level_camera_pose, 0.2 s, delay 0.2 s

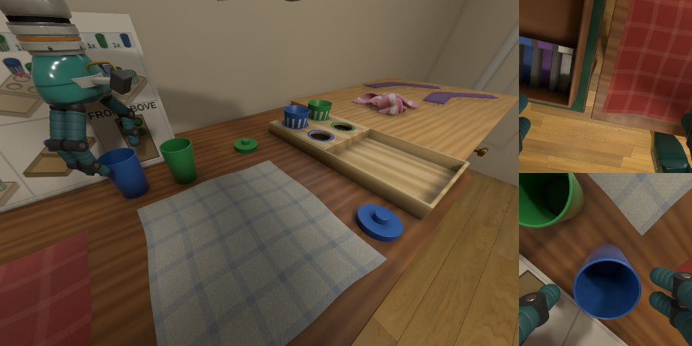R -257 166 274, -1 100 0, -9 0 -100, 77, tips 0 -48 145, 12 46 147, -12 46 146. L -418 42 -178, 0 100 0, 71 0 71, 126, tips 0 75 145, 12 -74 147, -12 -74 147. Base. Head -45 38. Camera 260, 0 62 79, 100 0 0
R436542318499600500491500400077t500500500i500500500m500500500 L395511205500600500571500571126t500500500i500500500m500500500 B500500500 E500500

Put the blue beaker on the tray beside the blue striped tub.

R436545318499600500491500400062t500510500i500491500m500491500
